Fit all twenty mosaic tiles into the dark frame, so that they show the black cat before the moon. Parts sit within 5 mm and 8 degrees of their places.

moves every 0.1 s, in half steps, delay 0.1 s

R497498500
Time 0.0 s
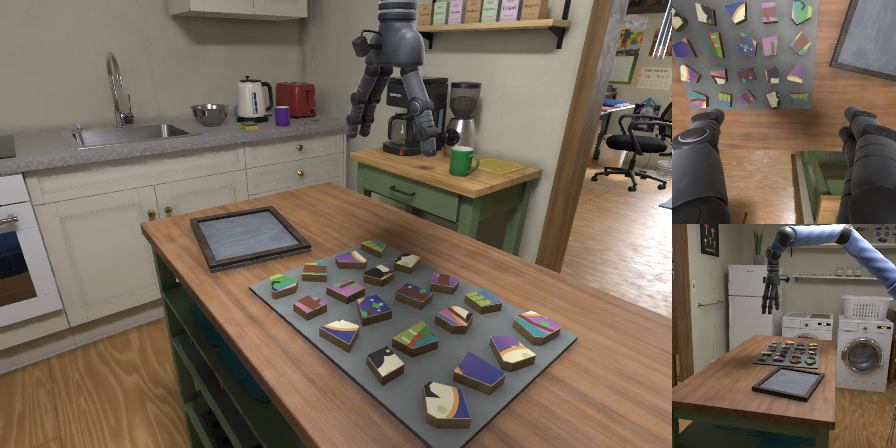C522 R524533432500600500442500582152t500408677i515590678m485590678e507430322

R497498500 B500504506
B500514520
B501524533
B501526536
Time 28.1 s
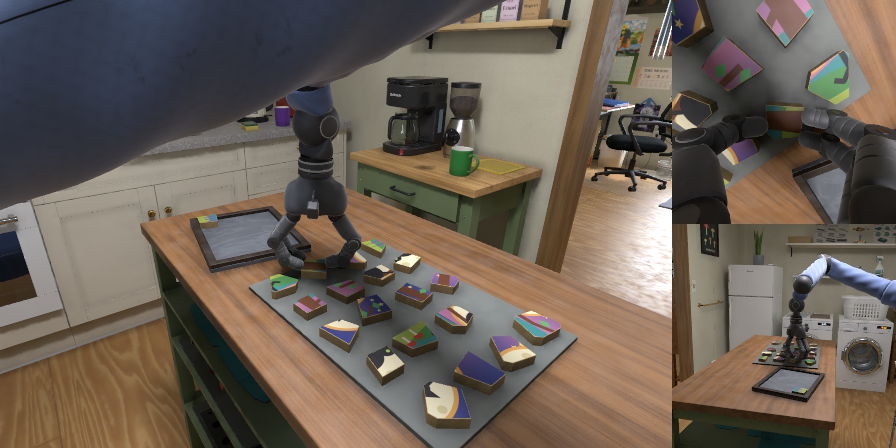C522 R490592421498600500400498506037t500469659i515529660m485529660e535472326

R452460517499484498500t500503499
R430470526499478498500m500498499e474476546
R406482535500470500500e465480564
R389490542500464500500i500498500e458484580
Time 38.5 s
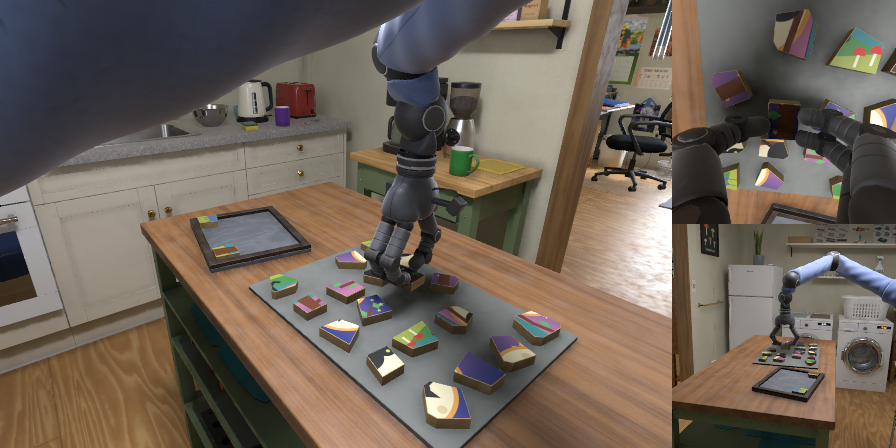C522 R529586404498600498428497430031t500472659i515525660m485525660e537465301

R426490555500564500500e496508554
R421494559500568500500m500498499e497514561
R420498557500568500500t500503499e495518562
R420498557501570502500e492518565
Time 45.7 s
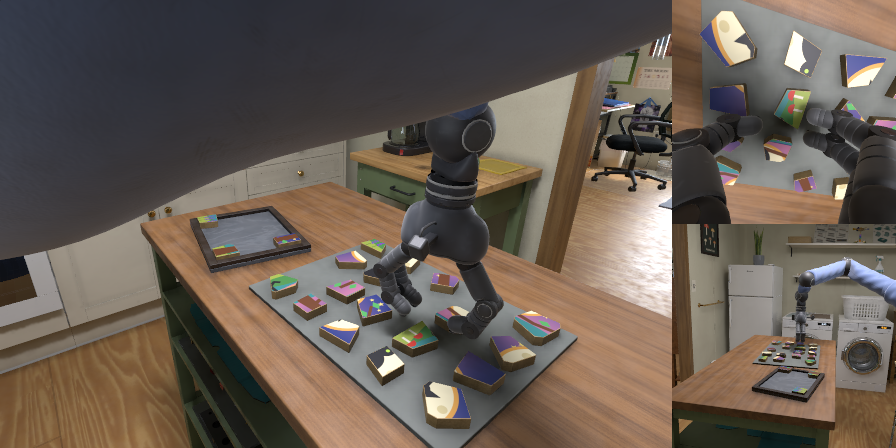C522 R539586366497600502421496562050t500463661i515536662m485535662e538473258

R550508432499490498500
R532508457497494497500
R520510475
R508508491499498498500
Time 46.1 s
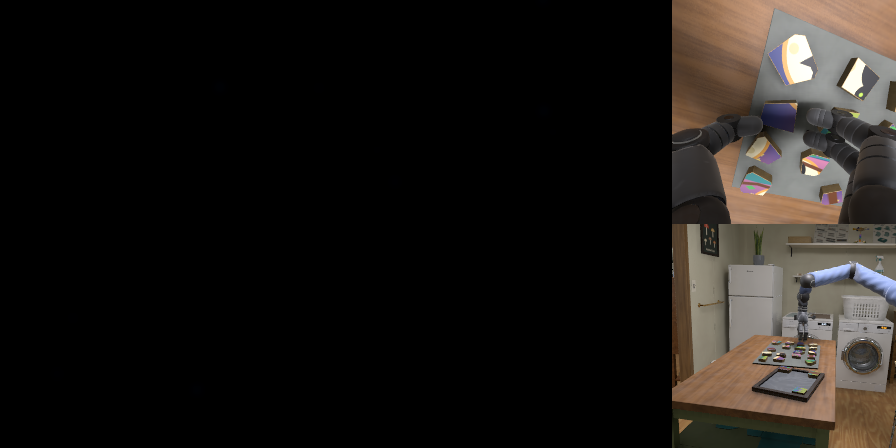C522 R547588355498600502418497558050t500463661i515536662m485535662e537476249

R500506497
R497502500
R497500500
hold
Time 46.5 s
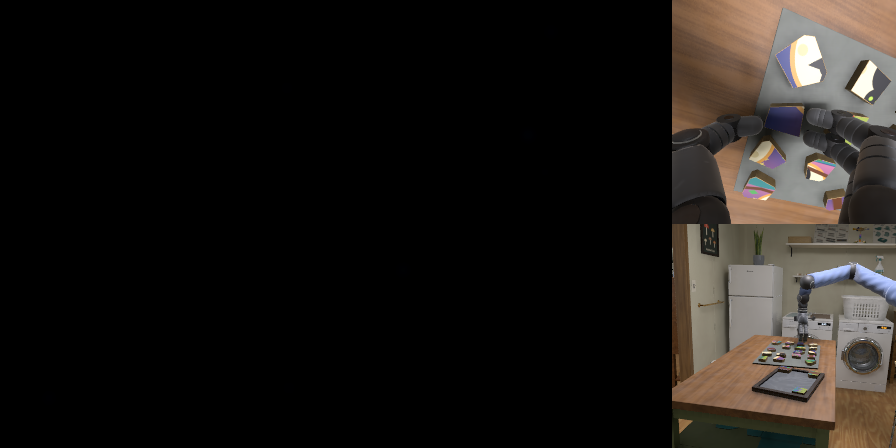C522 R548590354498600502418497557050t500463661i515536662m485535662e537477248

R497498500
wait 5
R496496501
hold
hold
hold
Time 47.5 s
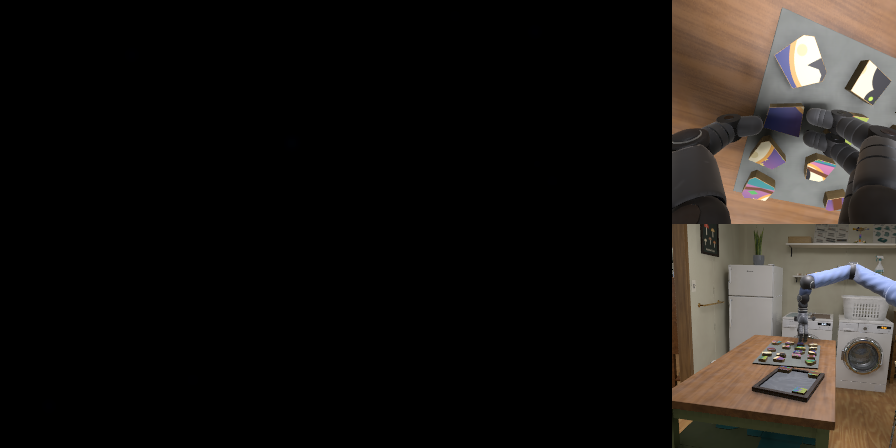C522 R547590354498600502418497557050t500463661i515536662m485535662e537477248

R500504503
R500512506
R500514506
R498510501
R497506500
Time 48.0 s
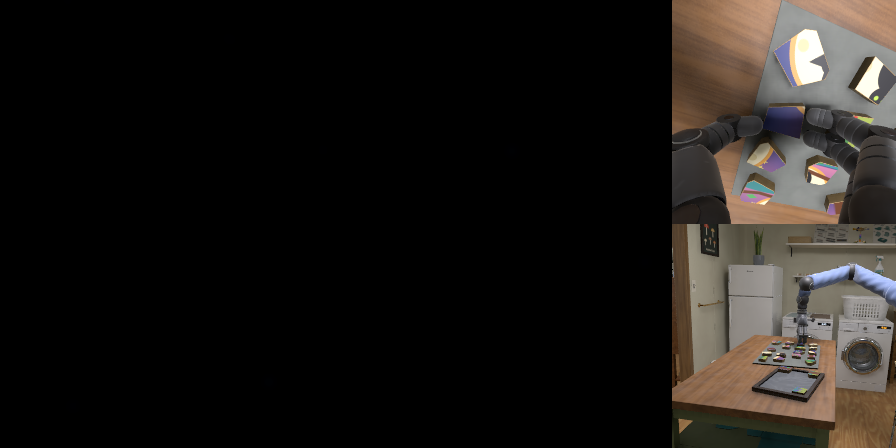C522 R548592355498600502418497557050t500463661i515536662m485535662e538478250

hold
R496500501
Rt500505498i500496498m500496499
Rt500506498i500495498m500495499
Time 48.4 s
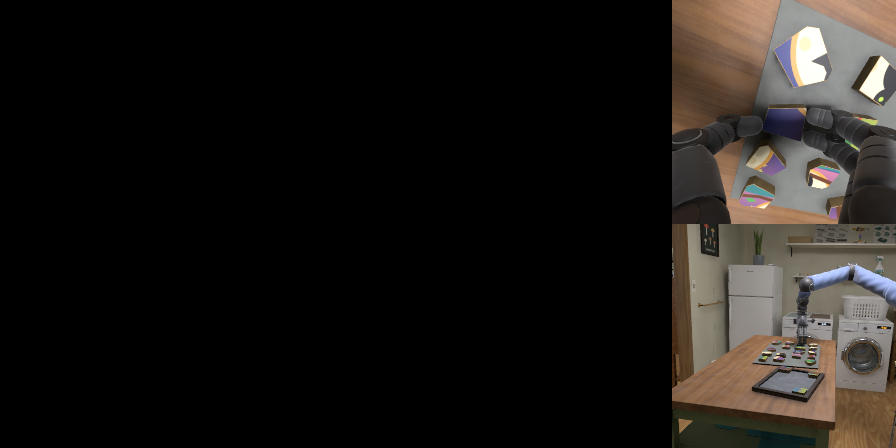C522 R548594355498600502418497557050t500463661i515536662m485535662e538479250

hold
R497496500t500498499i500501499m500501499
Rt500500499i500500499m500500499
Rt500502498i500498498m500499498
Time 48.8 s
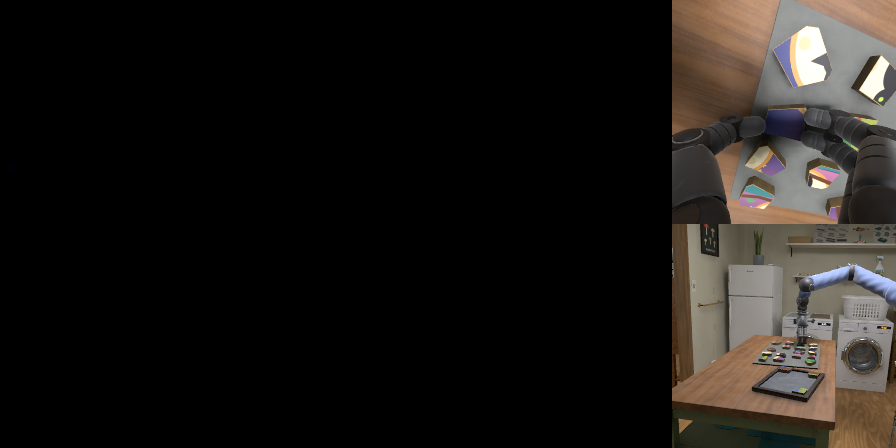C522 R548594355498600502418497557044t500466659i515533660m485533661e538479250

Rt500504499i500497499m500497499
Rt500506498i500495499m500495499
R497494500
R497490500
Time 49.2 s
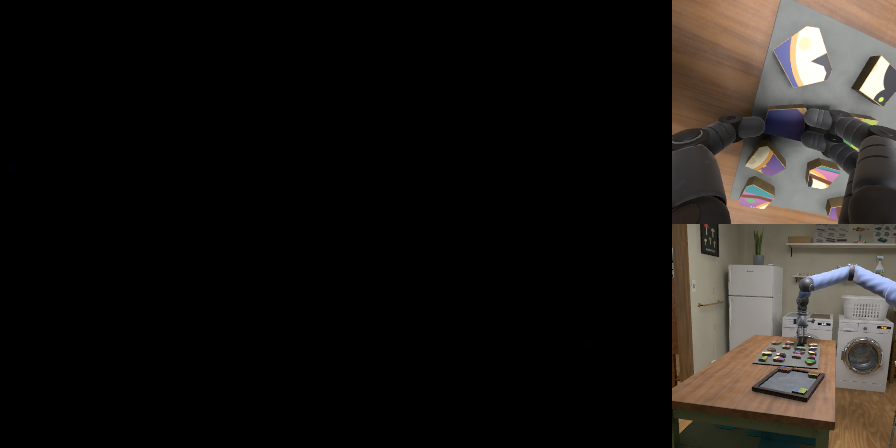C522 R548594355498600502418497557044t500466658i515533660m485533660e538479250

R497488500
R498490501
hold
R497496500
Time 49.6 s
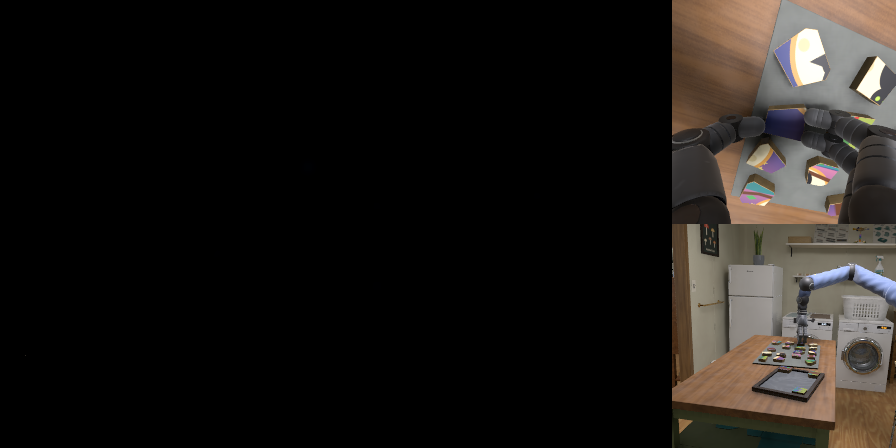C522 R548592355498600502418497557044t500466658i515533660m485533660e538479249

hold
hold
hold
R491478511500496500500t500505499i500496499
R483462523500494500500t500504499m500496499e497476521
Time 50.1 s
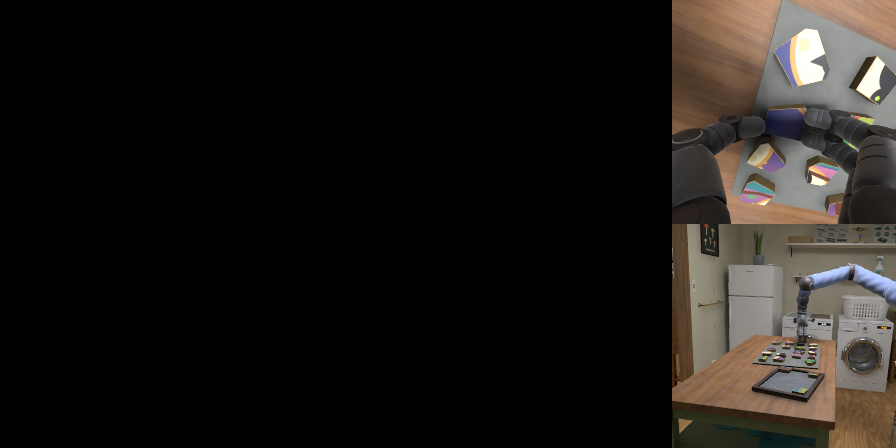C522 R548592355498600502418497557044t500466659i515533660m485533660e538479249

R468460543499490498500i500497499m500497499
R454468560499484498500
R441480582500476500500t500503499e506474581
R431490598500472500500i500498499e506472600
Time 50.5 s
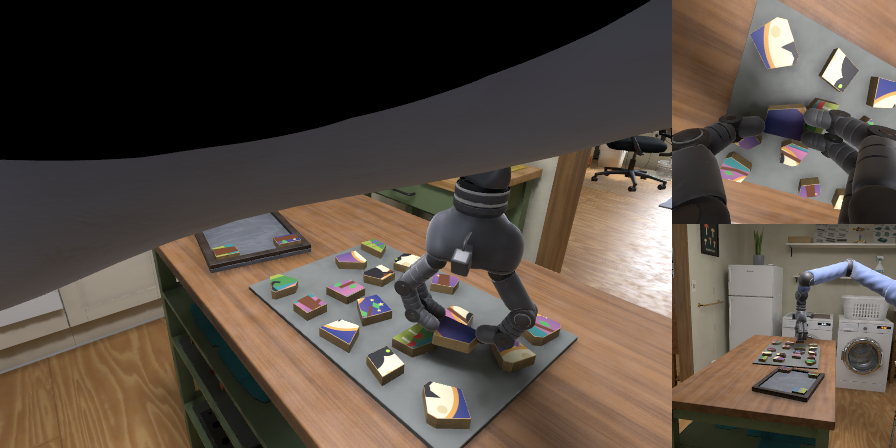C522 R538584369498600501411498546044t500466659i515532660m485533660e538470263

R426496605500470500500m500498499e505478608
R423496604501470502500e501482609
R425496603501470502500e497484610
R425498603500472500500e494488613
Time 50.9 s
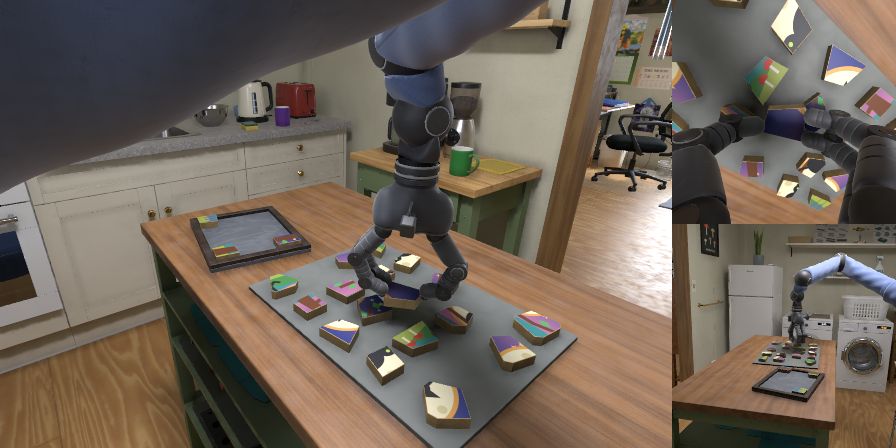C522 R525584389498600500404498527044t500466659i515532660m485533660e538466282

R426496605501472502500e488490610
R423498605501470502500e482492612
R426496605503470500500e477494612
R425496603503470500500e473496610
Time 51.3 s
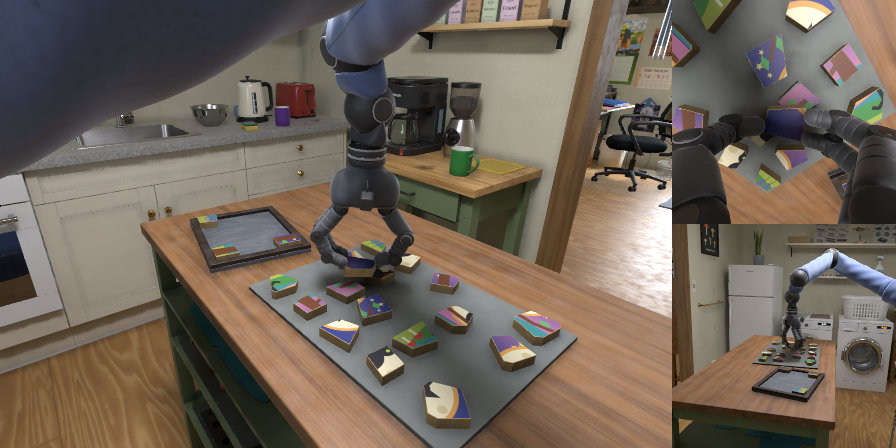C522 R509584412497600499400498505044t500466659i515532660m485533660e534462308

R427496602503472500500e467498609
R425498603500472500500e461498612
R426498605500470500500e456500611
R428496603503470500500e452502604
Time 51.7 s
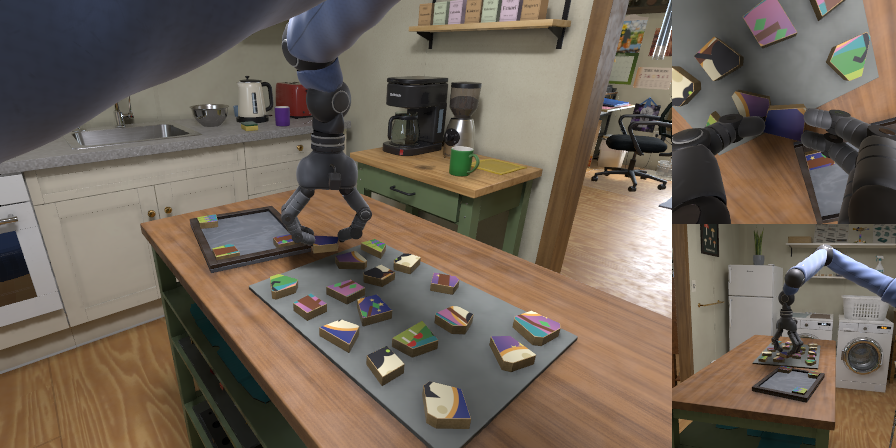C522 R493584434498600498401497483044t500466659i515532660m485533660e526460334

R423496605503470500500e446504604
R427498602502472499500e439504602
R427498602502472499500e434506601
R425498603503472500500e430506596
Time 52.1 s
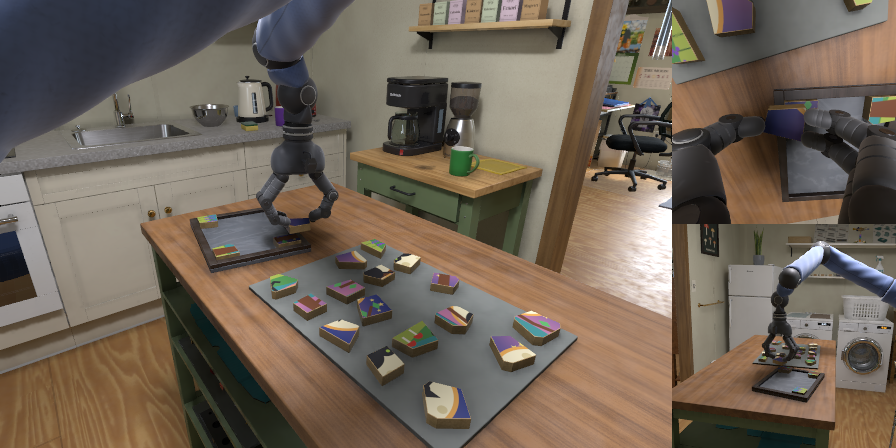C522 R478584457498600498408497462044t500466659i515532660m485533660e513459357

R425498603503470500500
R428500601502472499500
R438502587502476499500
R452504567503480500500
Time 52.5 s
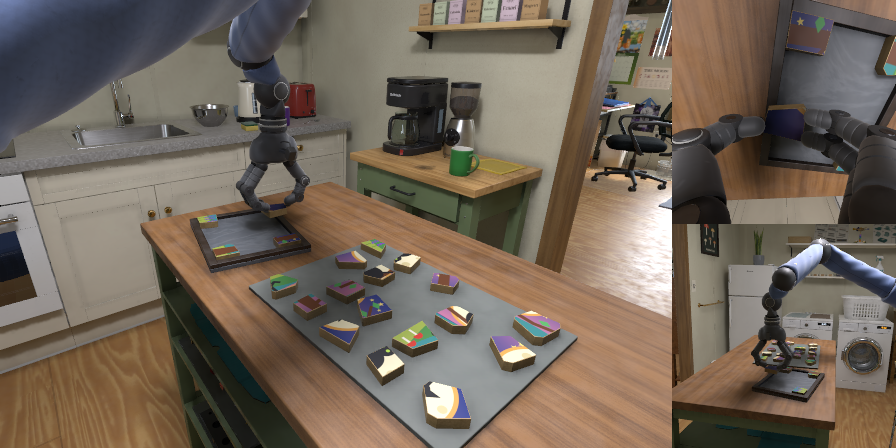C522 R462585480498600497418497443044t500466659i515532660m485533660e496461379

R468504546503486500500
R479504528502492499500
R489506512
R496506501
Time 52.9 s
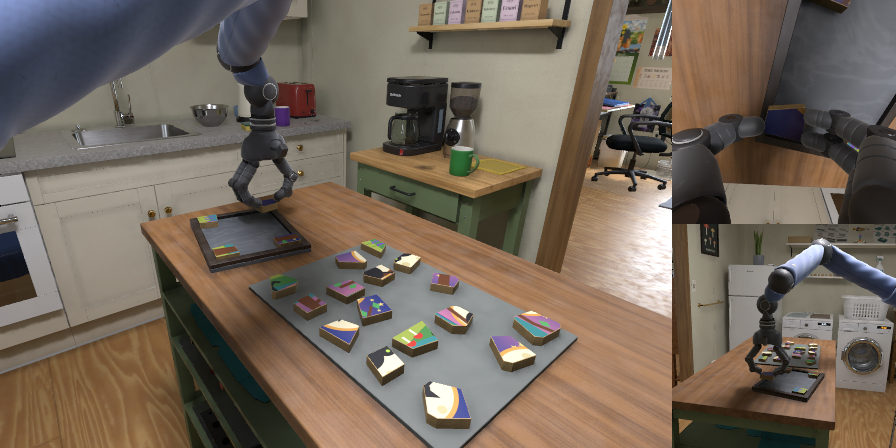C522 R456586489498600498424497435044t500466659i515532660m485533660e486463389

R499504498
R499502498
hold
hold
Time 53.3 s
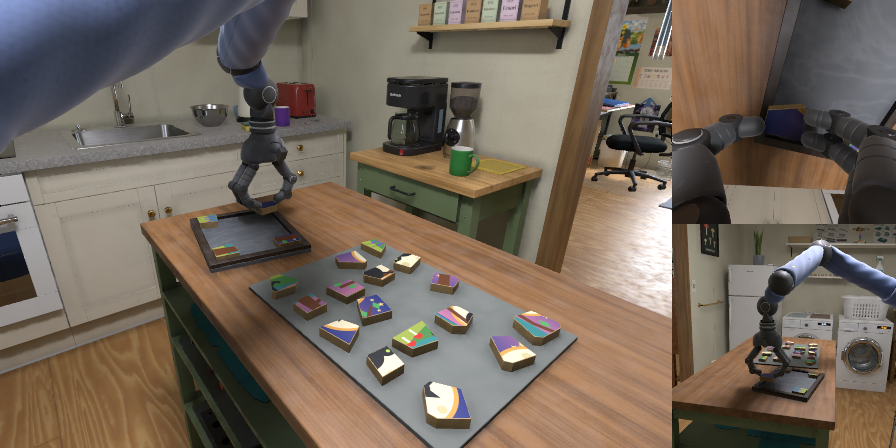C522 R456587489498600498424497435044t500466659i515532660m485533660e486464389

hold
hold
hold
R499498498
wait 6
R491498505
R483498511500502500500e486504512
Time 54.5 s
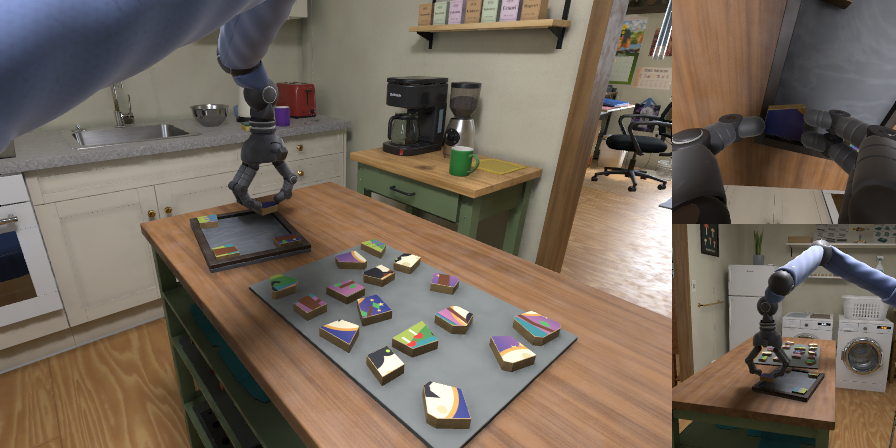C522 R456587489498600498424498435044t500466659i515532660m485533660e486464389

R479500515e482506516
R479498515500502500500e483508517
R485498510
R491498505
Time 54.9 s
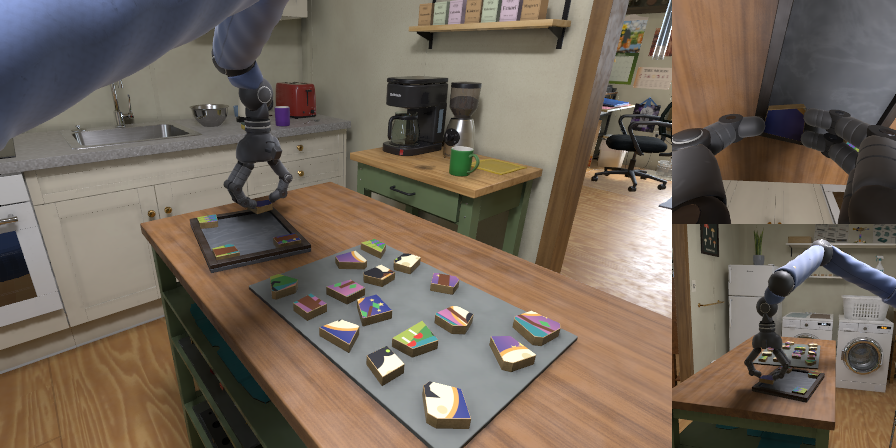C522 R452588492498600498423497437044t500466659i515532660m485533660e483464392

R496502501
R497504500
R497508500
R497510500
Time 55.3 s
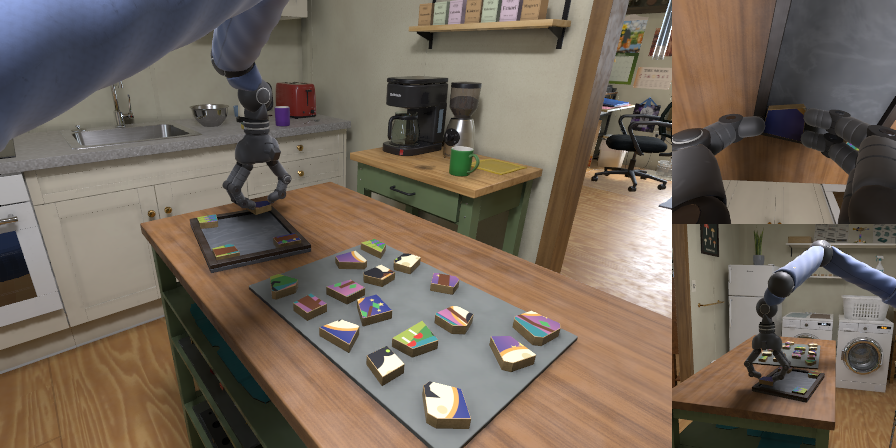C522 R451589493498600498423497437044t500466659i515532660m485533660e482465393

R499510498
R500508500
R501506504
R499506508
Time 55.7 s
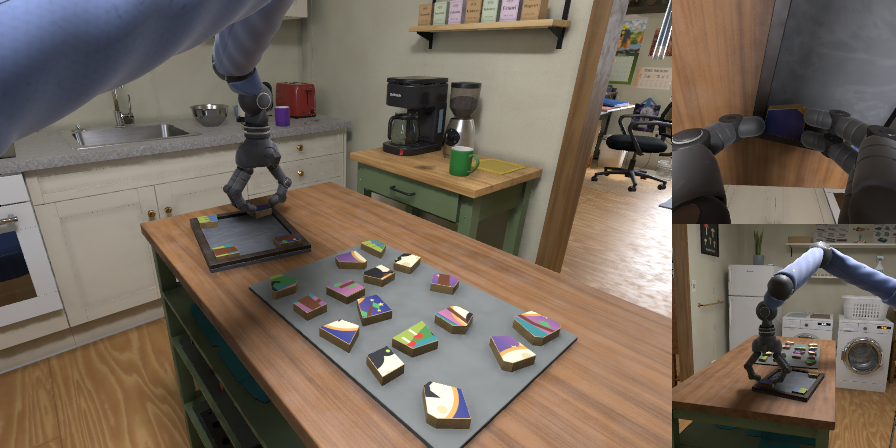C522 R451591493498600498423497437044t500466659i515532660m485533660e483467393

R500508506
R498508501t500502499i500499500m500499500
R500500500t500501500m500499500
R499494498t500499500i500501500m500501500
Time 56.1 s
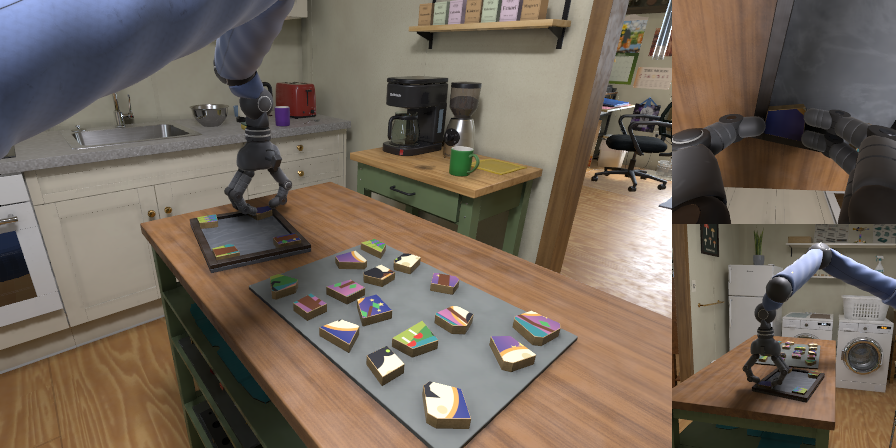C522 R452593494498600498423497437044t500466659i515533660m485533660e482468394

R499494498t500497500i500502500m500502500
Rt500495501i500504503m500503503
Rt500496503
Ri500502502m500501502
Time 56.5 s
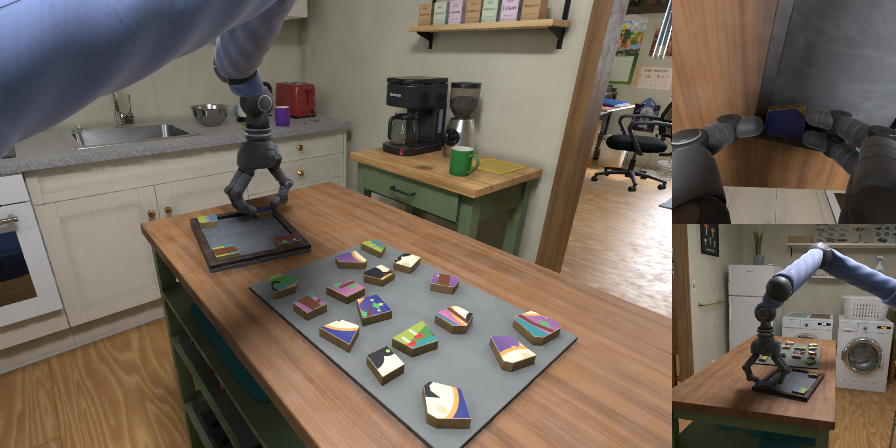C522 R452592494498600498423497437050t500463659i515535662m485536662e482468394

Rt500500501
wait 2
R499490498
R500484497t500505497i500496497m500496497
R508476494t500506498i500495497m500495497
R520470483i500495498
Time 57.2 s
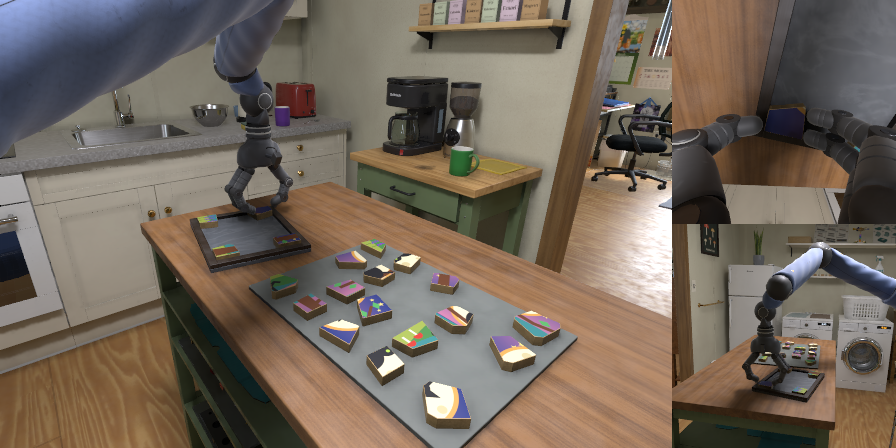C522 R452591494498600498423497437050t500463660i515536662m485535663e482467394

R542470469i500496499m500497499
R562476455500498500500i500497500m500497500e542480457
R586484440t500502500i500500499m500499500e556480442
R602492429500498500500t500501500i500499500m500498500e568486432
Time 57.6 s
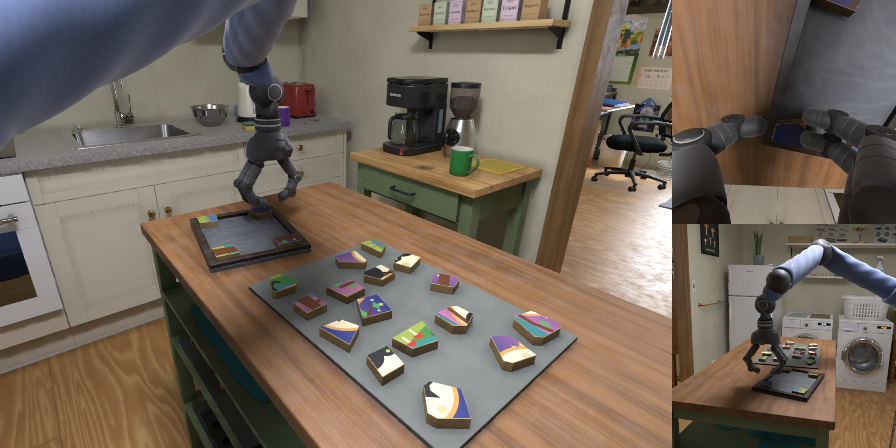C522 R461586488498600498423498436040t500468659i515530660m485531660e489462386

R610496425500498500500m500499500e570490428
R608496426500496500500e563492428
R607498425e558494430
R607498425499498498500e554496431
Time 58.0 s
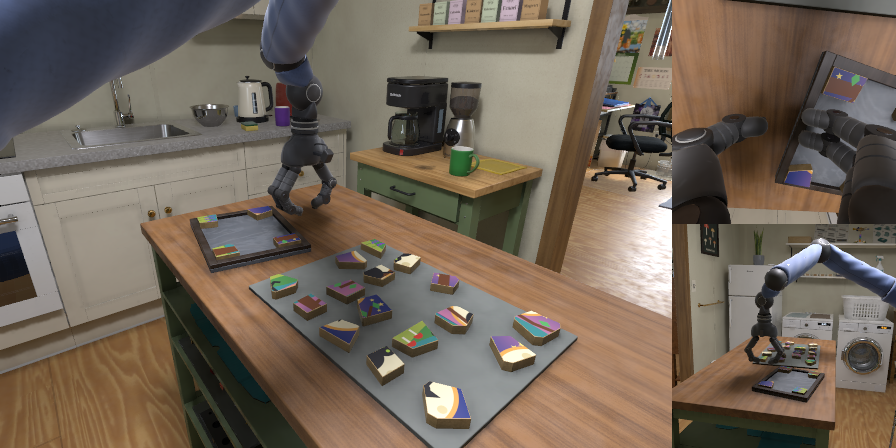C522 R484585472498600499424498434038t500469659i515530660m485529660e503459370

R610500425499498498500e550498432
R604504430498496501500e543502437
R592506438e536504446
R571508450499498498500
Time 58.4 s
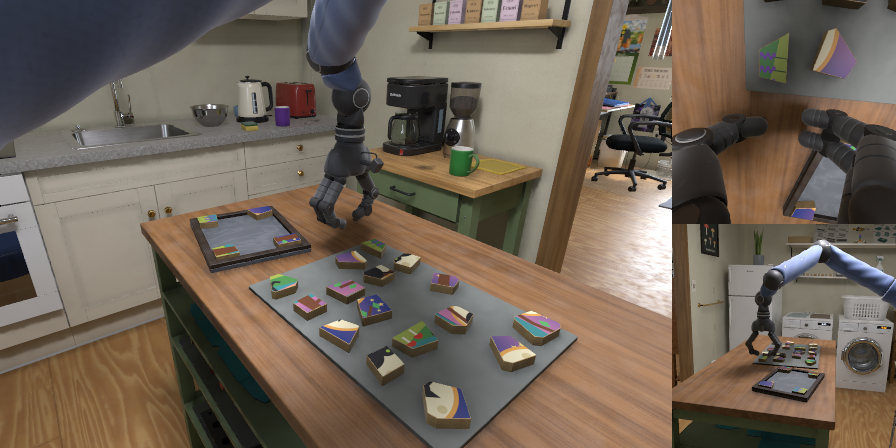C522 R508586456497600499426497433038t500469659i515529660m485529660e515457353

R545510467
R527510480
R511508491
R502506499
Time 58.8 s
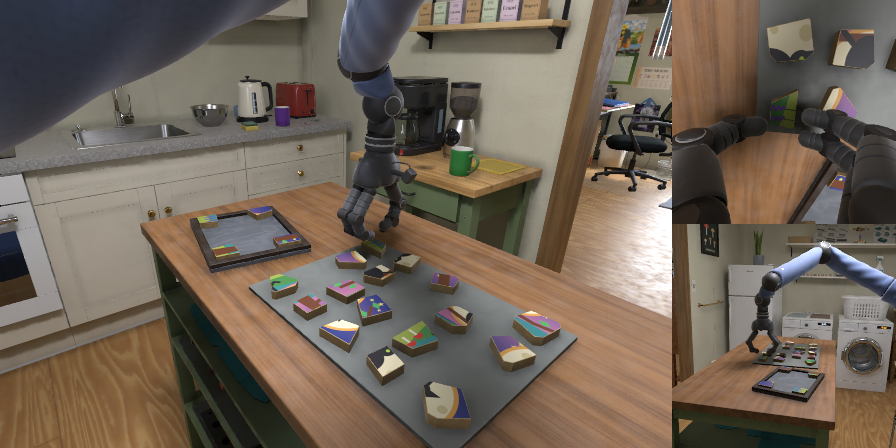C522 R521588447498600498427497432038t500469659i515529660m485529660e520458345

R498504501
R497502500
hold
hold
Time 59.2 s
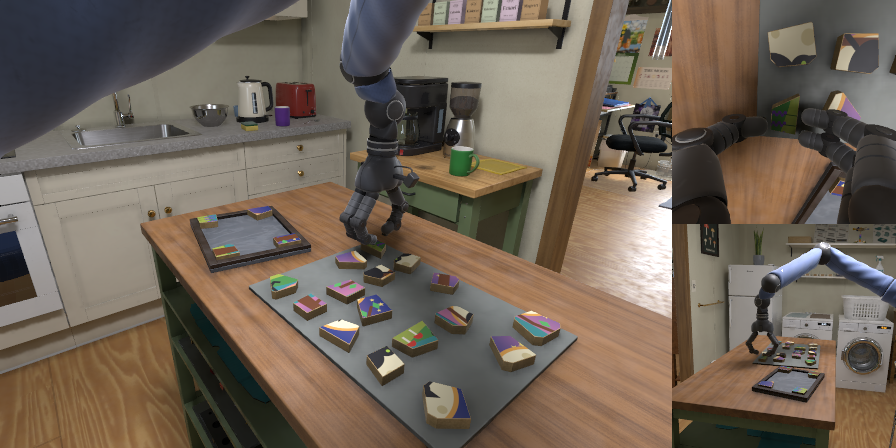C522 R521590447498600498427497432038t500469659i515529660m485529660e520459346

hold
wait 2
R497496503
hold
R496498501
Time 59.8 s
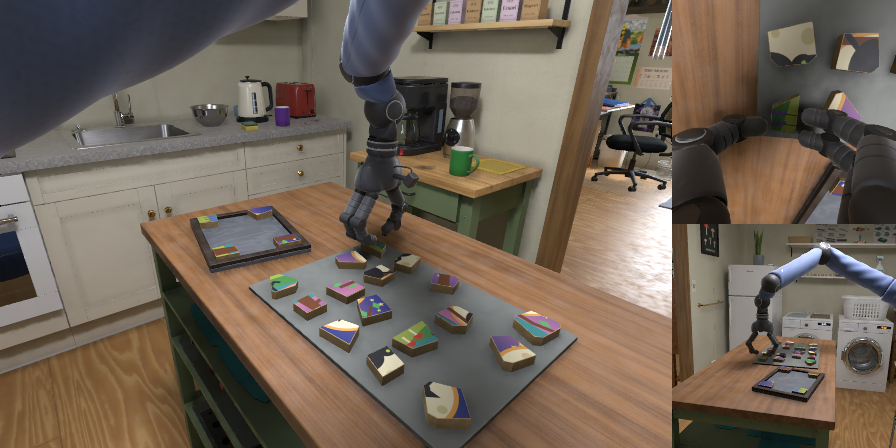C522 R521590447498600498427497432038t500469659i515529660m485529660e520459346

hold
hold
R497504500
R496512498
R496514498
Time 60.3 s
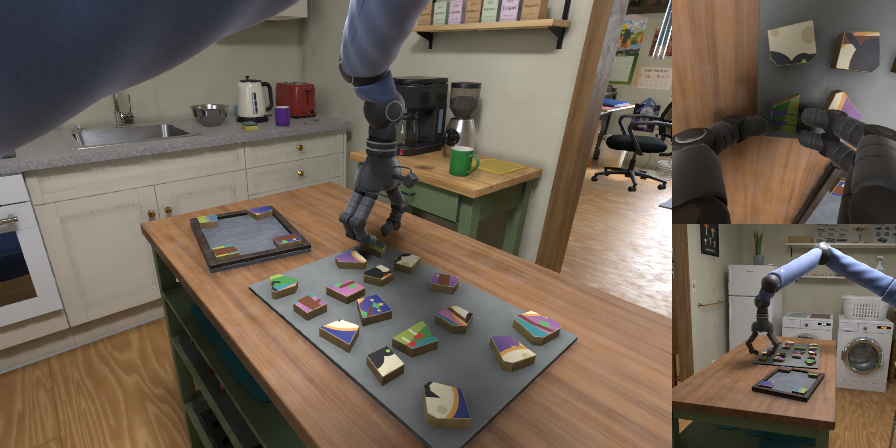C522 R521590447498600498427497432038t500469659i515529660m485529660e520459346

R497512500
R497508500
R497504500
hold
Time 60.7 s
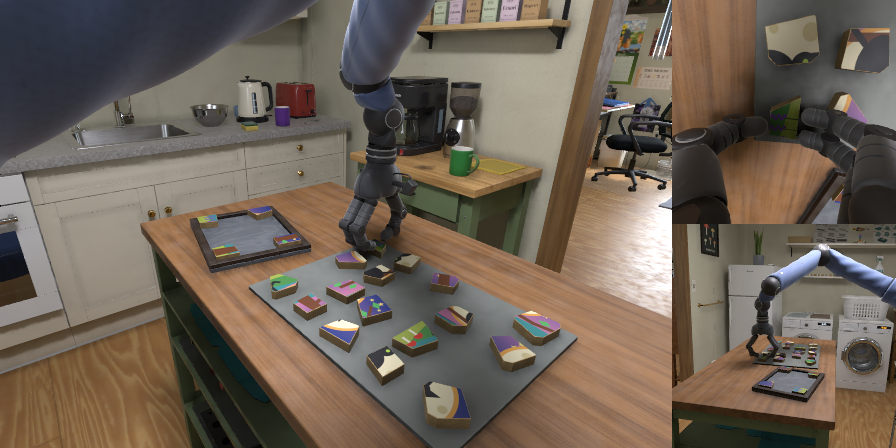C522 R521593447498600498427497432038t500469659i515529660m485529660e521461347

Rt500504500i500496500m500496500
Rt500507500i500493500m500493500
Rt500502499i500499500m500498499
Rt500501500i500498500m500497500
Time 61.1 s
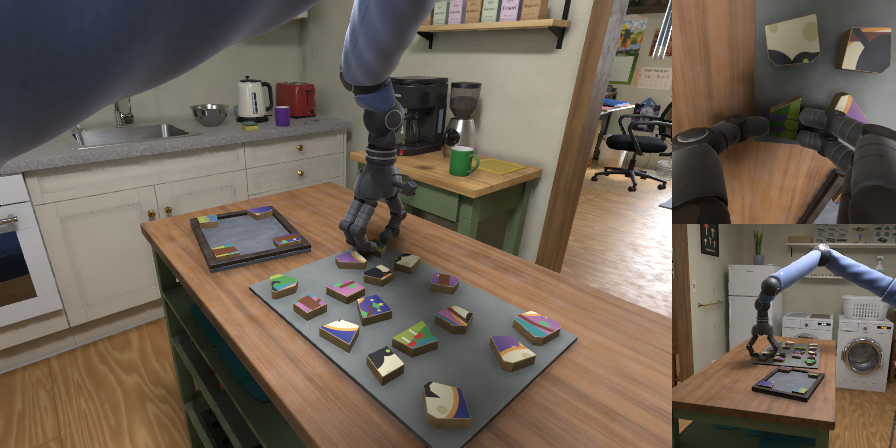C522 R521594447498600498427497432031t500472659i515526660m485526660e521461347

Rt500499499m500499499
Rt500501499i500497499m500497499
Rt500503498i500496499m500496499
Rt500504498i500496499m500495499
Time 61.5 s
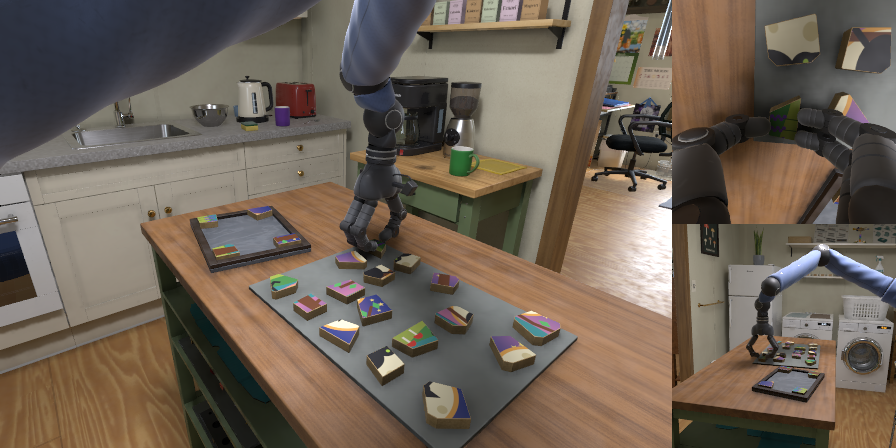C522 R521594447498600498427497432029t500473658i515525660m485524660e521461347

Rt500505498
Ri500496499
R497496500
R497492500
R497488500
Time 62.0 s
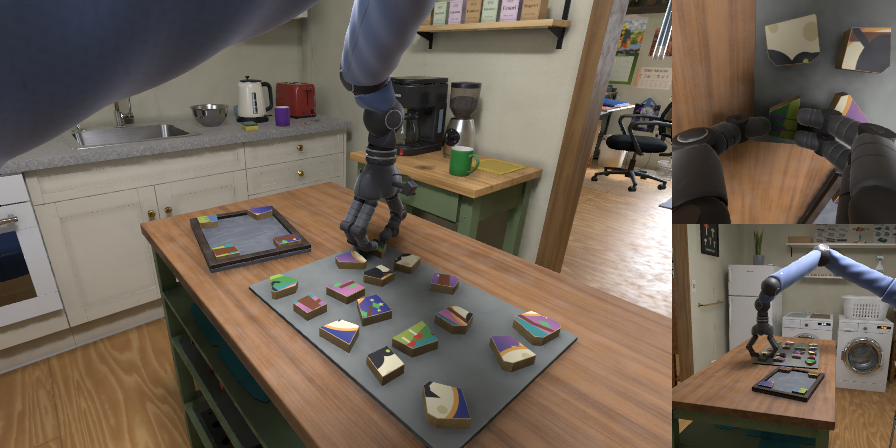C522 R521594447498600498427497432029t500472659i515524660m485524660e521461347

R497490500
R497494500
hold
hold
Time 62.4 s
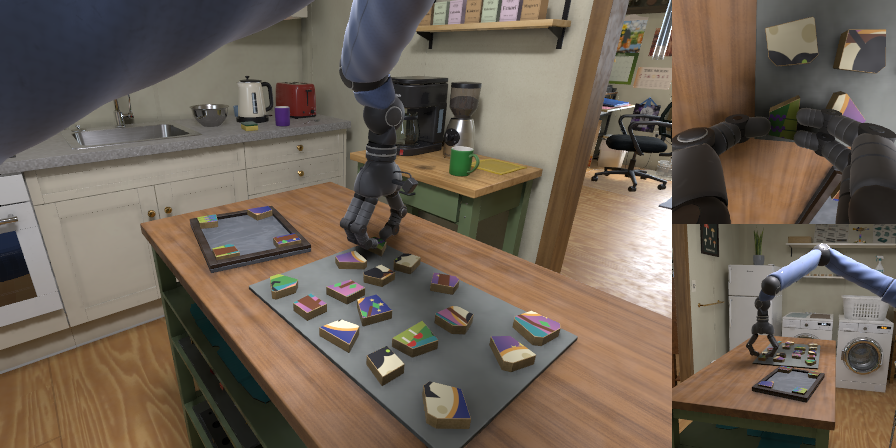C522 R521592447498600498427497432029t500472659i515524660m485524660e521461346

R486480502
R468462506500502500500t500504499i500497499m500496499
R447458511500504500500t500503499m500497499
R424468515500506500500i500498499e480484520
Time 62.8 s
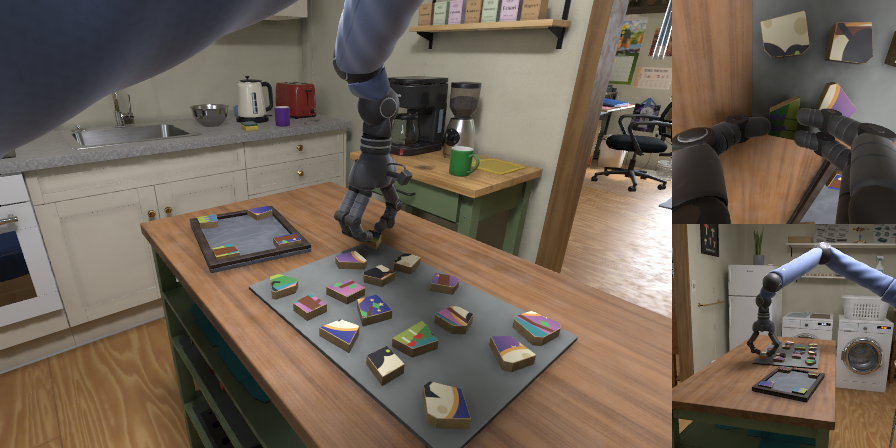C522 R516587448498600499426497433029t500472659i515524660m485524660e520458346

R396482523500508500500e476490534
R379490527500510500500m500498499e474500543
R370496529500512500500t500502499e473506549
R369498528500512500500e472508553
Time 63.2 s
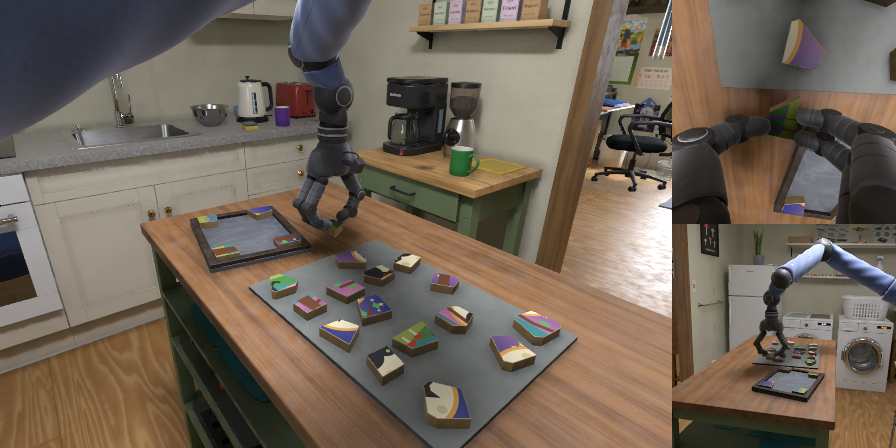C522 R494584453498600499421498438029t500472659i515524660m485524660e514455352

R367498526500510500500i500499499e467510557
R373498527498510501500e464512557
R369498528500510503500e461512559
R370498529501512502500e457512560
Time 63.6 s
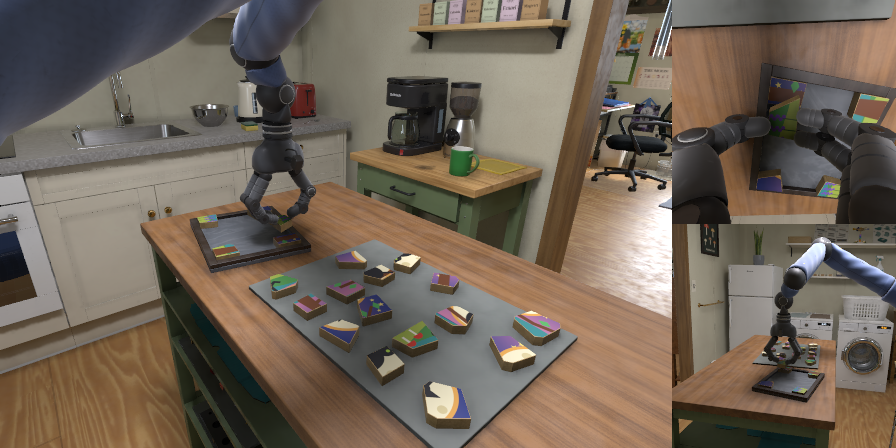C522 R462584460498600498416498446029t500472659i515524660m485524660e504456367

R371500528500512500500i500499500e452512561
R375502525498510501500e451516563
R390502522500508503500e454516555
R413504519501506502500
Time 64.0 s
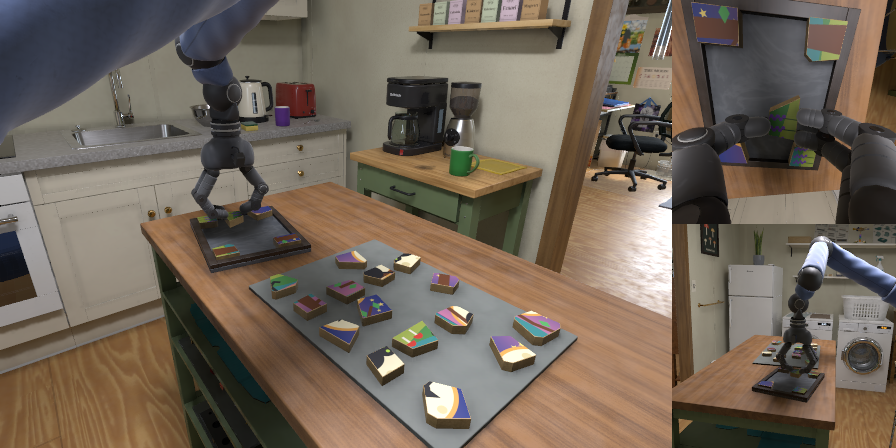C522 R438585465498600498412498452029t500472659i515524660m485524660e495458378

R441504511501504502500
R461504507500504500500
R484506503500502500500
R496506501
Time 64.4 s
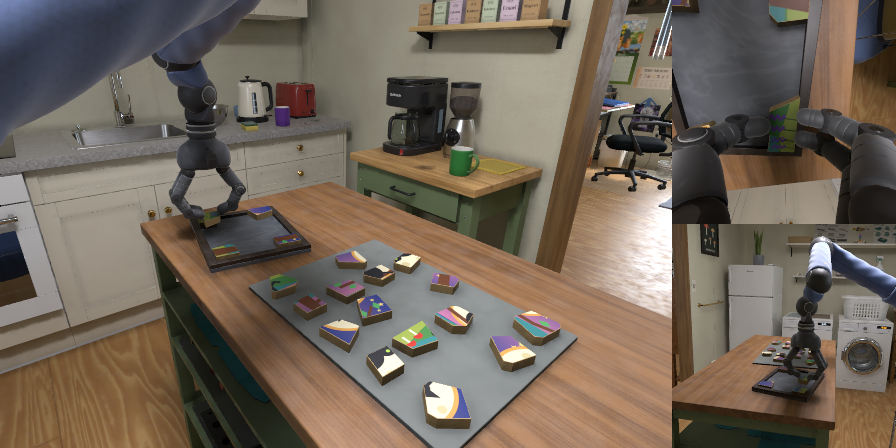C522 R427586468498600499411498455029t500472659i515524660m485524660e488460385

R499504498
R499502498
hold
hold
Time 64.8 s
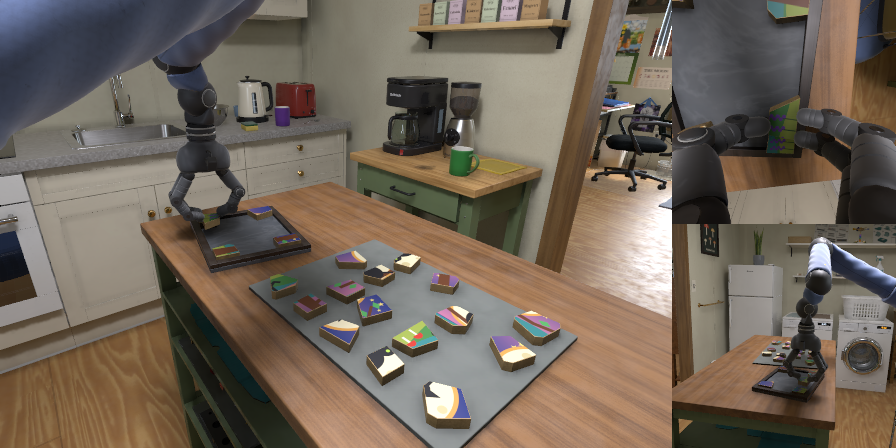C522 R427587468498600499411498455029t500472659i515524660m485524660e489461385

hold
hold
hold
R499500498
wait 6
R497502500
R497506500500498500500
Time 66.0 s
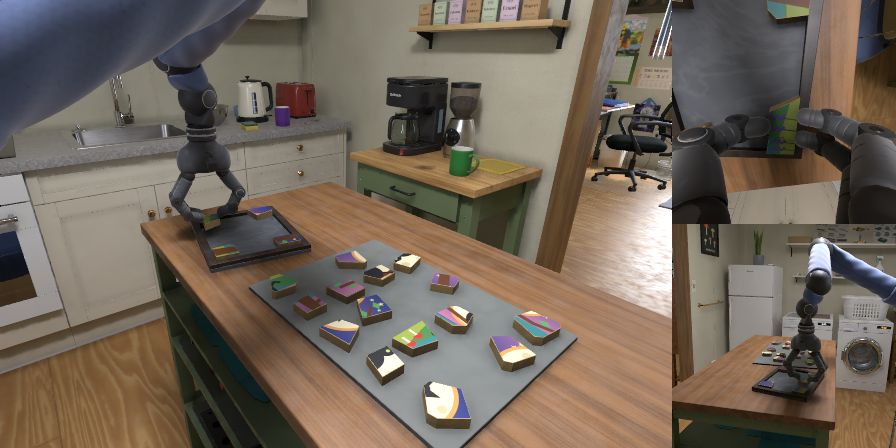C522 R427588468498600499411498455029t500472659i515524660m485524660e489461385

R497510500
R497512500
R499510498
R497508500
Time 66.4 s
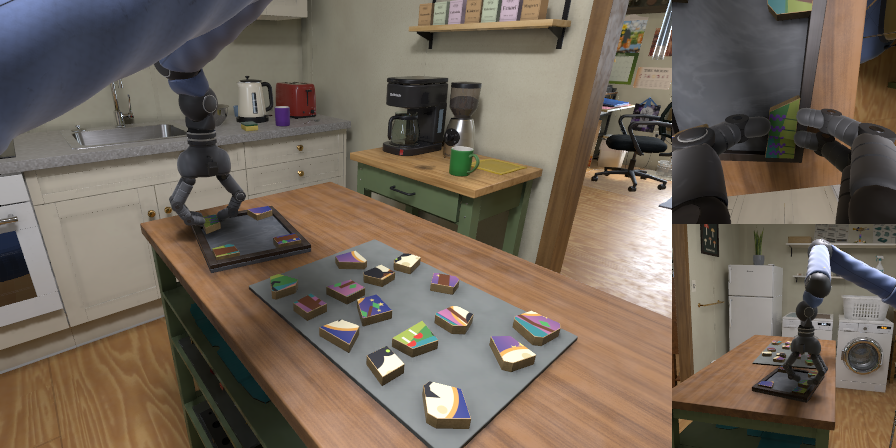C522 R427590468498600499411497454029t500472659i515524660m485524660e489462386

R493506501
R488506502
R490508501
R494508500
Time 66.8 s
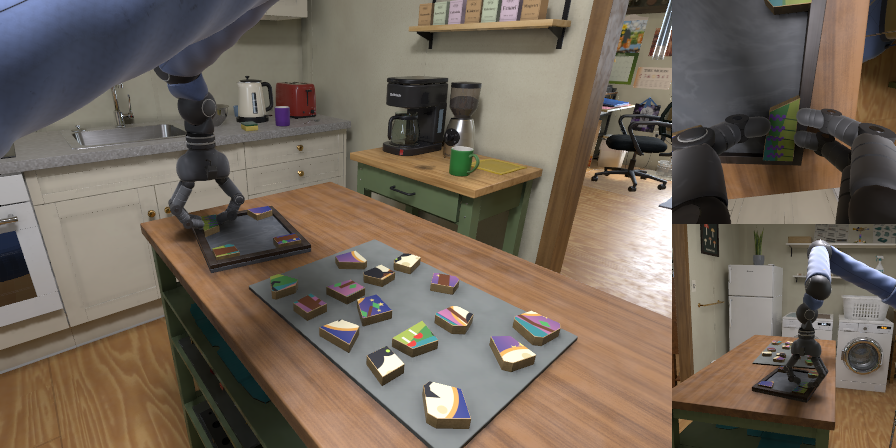C522 R426592468498600499411497454029t500472659i515524660m485524660e489464387

R497502500t500501500i500501500m500499500
Rt500499500m500501500
Rt500498500i500503500m500503500
Rt500496500i500504500m500504500
Rt500498500i500504500m500504500
